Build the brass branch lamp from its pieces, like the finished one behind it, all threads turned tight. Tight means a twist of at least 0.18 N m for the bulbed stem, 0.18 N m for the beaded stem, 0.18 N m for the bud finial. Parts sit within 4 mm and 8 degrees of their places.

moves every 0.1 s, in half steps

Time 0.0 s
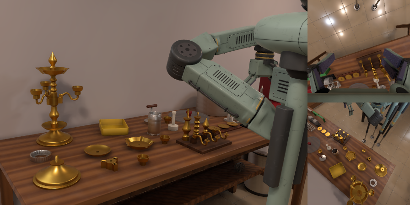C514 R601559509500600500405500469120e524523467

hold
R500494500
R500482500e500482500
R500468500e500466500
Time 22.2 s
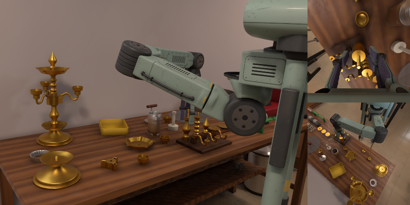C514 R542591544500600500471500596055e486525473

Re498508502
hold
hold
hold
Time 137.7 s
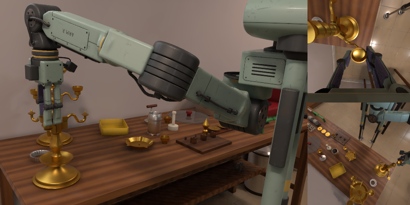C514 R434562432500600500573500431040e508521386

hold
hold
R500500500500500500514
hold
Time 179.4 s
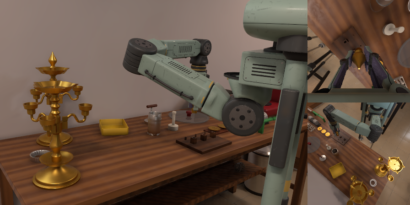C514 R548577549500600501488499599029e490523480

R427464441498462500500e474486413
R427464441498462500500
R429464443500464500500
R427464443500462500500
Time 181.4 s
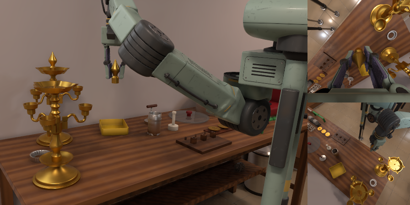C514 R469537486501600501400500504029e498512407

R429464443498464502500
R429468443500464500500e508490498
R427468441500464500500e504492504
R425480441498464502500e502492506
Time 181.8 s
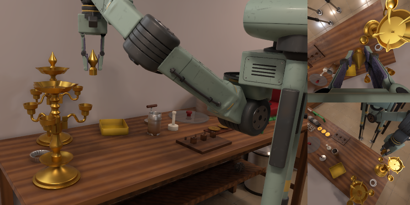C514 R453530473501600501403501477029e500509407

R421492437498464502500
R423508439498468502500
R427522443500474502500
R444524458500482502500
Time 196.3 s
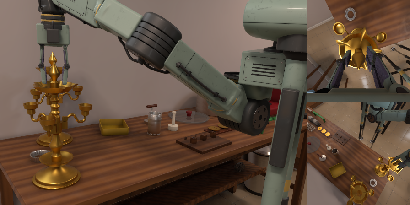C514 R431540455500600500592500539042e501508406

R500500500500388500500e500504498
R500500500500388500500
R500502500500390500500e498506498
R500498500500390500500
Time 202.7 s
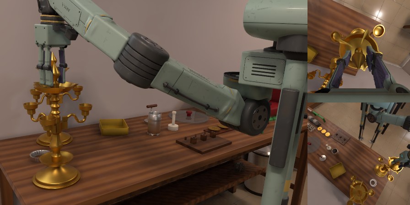C514 R431540455500600500449500414042e495519405

hold
R502500500500492500500
R500500500500454500500
R500500500500414500500
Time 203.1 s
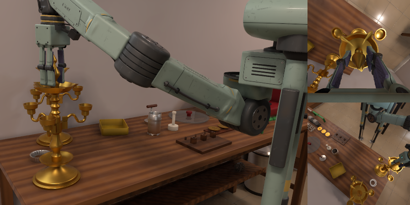C514 R431540455500600500471500404042e495518405

R500500500500398500500
R500500500500396500500
R500500500500392500500
R500498500500392500500
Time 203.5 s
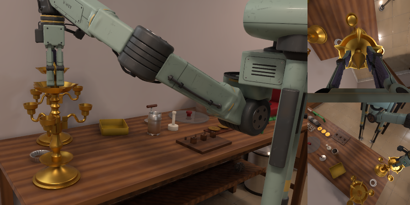C514 R431540455500600500548500412042e497515405

R500498502500392502500
R500500500500394500500
R500500500500394500500
R500500500500400500500e514476503
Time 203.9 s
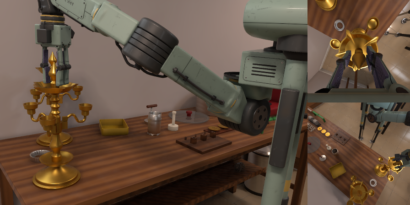C514 R431540456500600500596500473042e499511405

R500500500500438500500
R500500500500478500500
hold
R500500500500500500475
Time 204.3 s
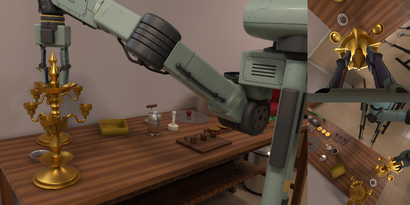C514 R431540455500600500600500492042e500509406

hold
hold
hold
hold
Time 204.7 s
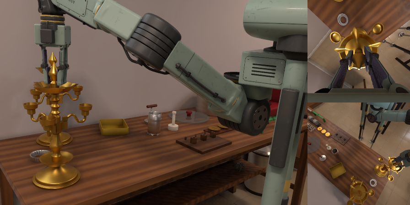C514 R431540455500600500600500492029e500509406

hold
hold
hold
R500500500500508500500
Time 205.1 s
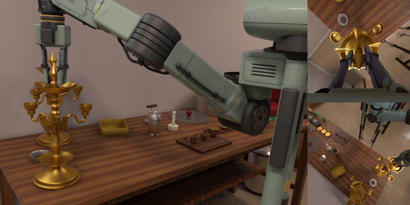C514 R431540455500600500600500491029e500509406

R500500500500540500500
R500500500500574500500
R500500500500592500500
R500502500500596500500
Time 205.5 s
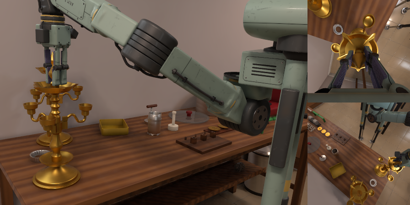C514 R431540455500600500581500441029e499512405

R500502500502596500500
R500502500502596500500
R500502500500594500500
R500502500500594500500
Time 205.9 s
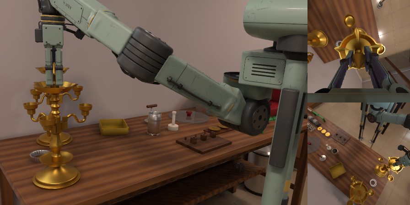C514 R431540455500600500521500402029e496516405

R500502500500594500500
R500502500500590500500
R500502500500556500500
hold
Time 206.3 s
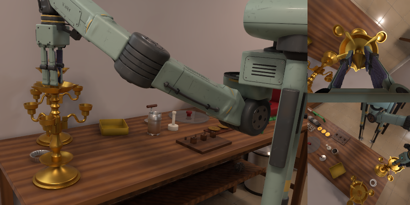C514 R431540455500600500471500404029e495519405

hold
hold
R498502500500508500500
R498502500500516500500
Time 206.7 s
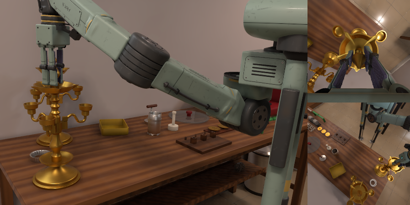C514 R431540455500600500467500406029e495519405

hold
hold
hold
R500502500500502500535
hold
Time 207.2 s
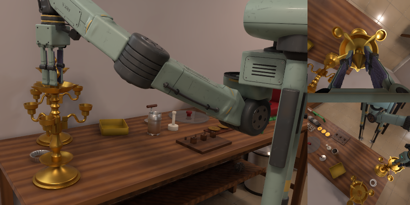C514 R431540455500600500464500407029e495519405

hold
hold
R500500500
hold
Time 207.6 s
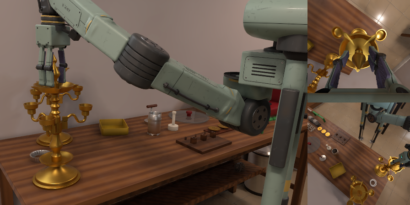C514 R431540455500600500463500407058e495519405

hold
hold
hold
hold
R522500493
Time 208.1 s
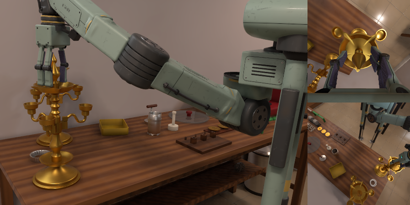C514 R432540455500600500463500407064e495519405

R543500484500500500516
R561498479e534498450
R571496485e540496448
R578492500
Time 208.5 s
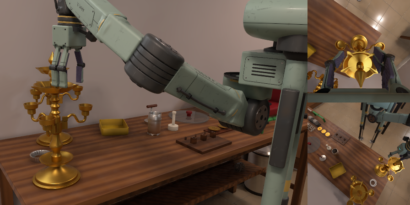C514 R446540452499600500464499407080e502519395

R585488516
R583488524
R577492525
R559504519
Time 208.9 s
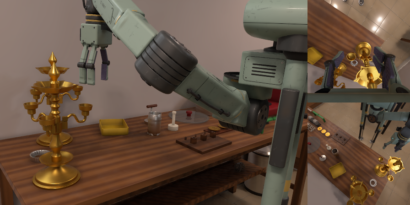C514 R463538456499600499464499407080e507517389

R539518514
R520524507
R508522502
R502512502
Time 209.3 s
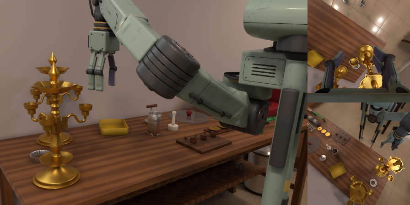C514 R467543458500600500464500407080e508519387

R500504502
hold
hold
hold
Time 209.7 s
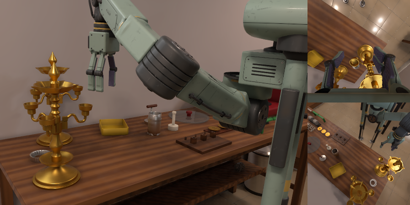C514 R467543458500600500463500407080e508520387

hold
hold
hold
hold
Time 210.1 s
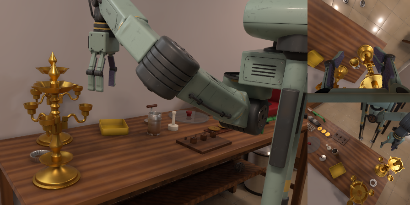C514 R467543458500600500463500407080e508520387

done
